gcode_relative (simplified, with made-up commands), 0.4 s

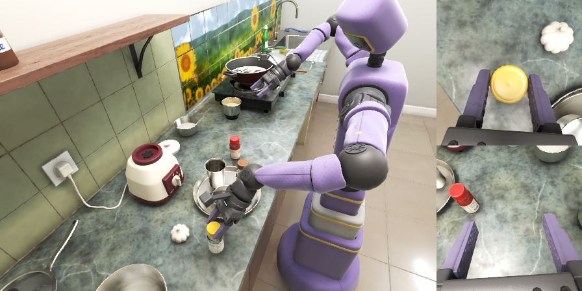R 417 -78 224, 64 55 -54, 64 -76 -1, 68. L 329 499 110, 42 49 -76, 76 -65 0, 38. Camera 129 785 654, 39 -68 -62, -89 -45 -7

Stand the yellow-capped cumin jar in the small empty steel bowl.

T2 G91 G1 X-1.0 Y-6.4 Z68.2 A-0.1 B0.1 C-1.4 S32.9
